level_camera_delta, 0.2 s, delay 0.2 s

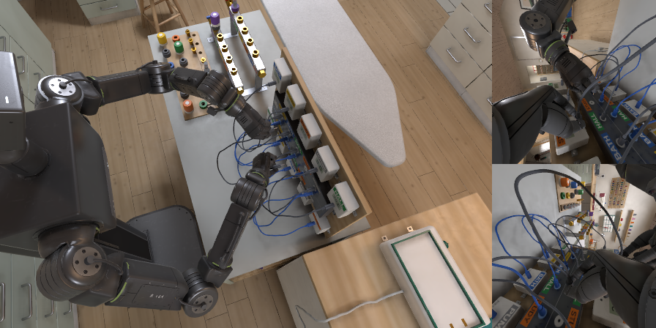R 91 812 347, 70 68 23, -32 0 95, 1, tips 13 30 104, 13 49 106, 6 37 53, -8 36 47, -18 35 43. L 65 727 427, 70 67 24, -32 0 95, 0, tips 16 -31 104, 13 -51 106, 5 -38 52, -8 -36 47, -18 -35 43. Base. Camera 1046, 0 92 40, 100 0 0

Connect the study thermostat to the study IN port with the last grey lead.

R559521491501500500499t504521491i504478490r500499500l500500500 L562522478500500499499t498480491i504520491m500500500r500500500l500500500 B500500500
